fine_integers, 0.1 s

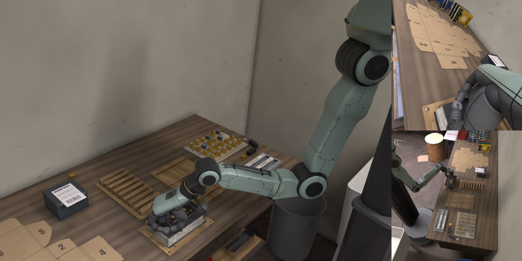R 316 493 49, 0 0 -100, 59 81 0, 5, tips 23 38 128, 24 71 130, 8 54 76, -13 51 67. Base. Camera -426 928 899, 71 -51 -48, -57 -82 3
31635,49310,4913,-9782,-29849,22,483,2256,3837,12787,2412,7107,13027,830,5353,7603,-1347,5141,6726,0,0,0

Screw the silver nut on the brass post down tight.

31593,49256,4900,-13655,-28287,16,0,2339,4654,12455,2558,6245,12620,830,5287,7649,-1344,5088,6750,-2,0,1
